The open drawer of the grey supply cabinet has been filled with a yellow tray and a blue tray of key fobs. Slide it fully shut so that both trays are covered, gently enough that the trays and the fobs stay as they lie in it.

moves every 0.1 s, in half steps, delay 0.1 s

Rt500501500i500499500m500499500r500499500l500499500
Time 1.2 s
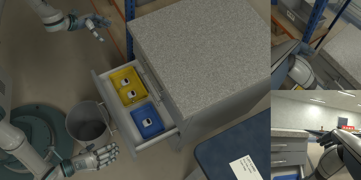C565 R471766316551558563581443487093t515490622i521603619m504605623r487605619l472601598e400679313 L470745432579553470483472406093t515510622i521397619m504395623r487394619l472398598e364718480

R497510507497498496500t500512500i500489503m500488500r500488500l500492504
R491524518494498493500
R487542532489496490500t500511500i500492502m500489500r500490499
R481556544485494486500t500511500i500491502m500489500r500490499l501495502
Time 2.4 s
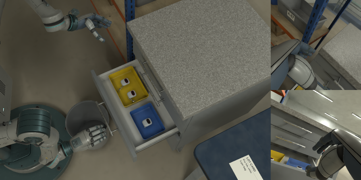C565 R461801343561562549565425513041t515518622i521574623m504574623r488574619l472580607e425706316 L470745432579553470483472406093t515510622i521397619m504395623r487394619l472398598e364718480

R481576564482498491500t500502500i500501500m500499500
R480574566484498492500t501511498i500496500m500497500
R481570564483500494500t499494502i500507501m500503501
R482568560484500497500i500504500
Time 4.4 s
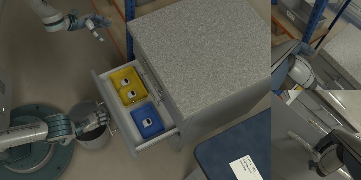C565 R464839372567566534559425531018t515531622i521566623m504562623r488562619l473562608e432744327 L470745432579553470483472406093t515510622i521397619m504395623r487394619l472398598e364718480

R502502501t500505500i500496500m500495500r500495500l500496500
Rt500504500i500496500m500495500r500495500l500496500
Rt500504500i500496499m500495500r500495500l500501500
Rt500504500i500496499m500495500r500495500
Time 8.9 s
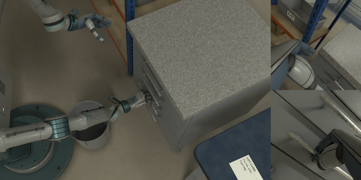C565 R519839399565568534561427532000t515547621i520555621m504547622r489550617l473562607e426766334 L470745433579553470483472406093t515510622i521397619m504395623r487394619l472398598e364718480

R497494505t499496500i500503500m500504500r500505500l500504500
Rt500487500i500511501m499519503r500509501l499512501
R495498502t500472499i500528502m499530503r499525502l499517499
R494498499t500468499i501530501m500527501r500523502l498522497
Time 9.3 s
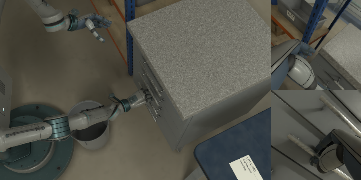C565 R519837400565568534561427531008t515536622i520562622m503558624r488557618l473570608e426765334 L470745432579553470483472406093t515510622i521397619m504395623r487394619l472398598e364718480

R491496496t500480499i501519500m501515498r500517501l500515497
R490484493t500493500i502519499m501512498r500511500l500505499
R487478490i502518499m501510499l501498501
R475474484i502516498m500505500l500497501
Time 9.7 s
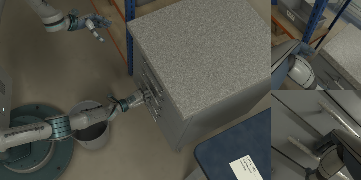C565 R516836399565568534561427532055t515512621i521583623m504581623r488580619l472587605e428760333 L470745432579553470483472406093t515510622i521397619m504395623r487394619l472398598e364718480

R458464476i501511498m500500501
R440456467i500497500m500498500
R427452459i499489501
R418454454i499488501
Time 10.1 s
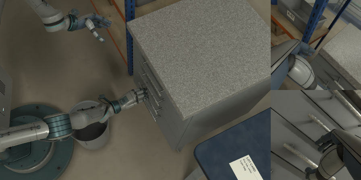C565 R506827393565568534561427531060t515513622i522592622m504583623r488582619l472584606e432745329 L470745432579553470482472406093t515510622i521397619m504395623r487394619l472398598e364718480

R418458454e500424476
R429466459e498440477
R446476470
R467488482
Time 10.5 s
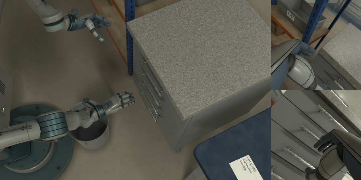C565 R490818385565568534561427531055t515513622i521583623m504582623r488582619l472584606e432729324 L470745432579553470482472406093t515510622i521397619m504395623r487394619l472398598e364718480

R486496491
hold
hold
hold
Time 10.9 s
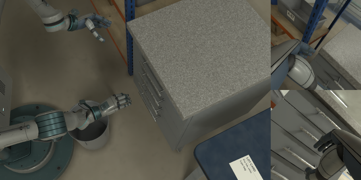C565 R487818383565568534561427531055t515513622i521583623m504582623r488582619l472584606e432726323 L470745432579553470483472406093t515510622i521397619m504395623r487394619l472398598e364718480

hold
hold
hold
hold
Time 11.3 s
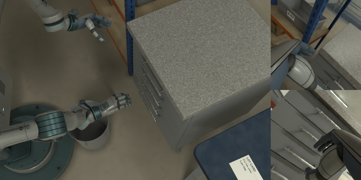C565 R487818383565568534561427531055t515513622i521583623m504582623r488582619l472584606e432726323 L470745432579553470483472406093t515510622i521397619m504395623r487394619l472398598e364718480

hold
hold
hold
hold
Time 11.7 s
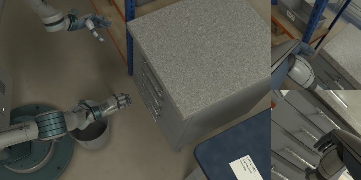C565 R487818383565568534561427531055t515513622i521583623m504582623r488582619l472584606e432726323 L470745432579553470483472406093t515510622i521397619m504395623r487394619l472398598e364718480

done
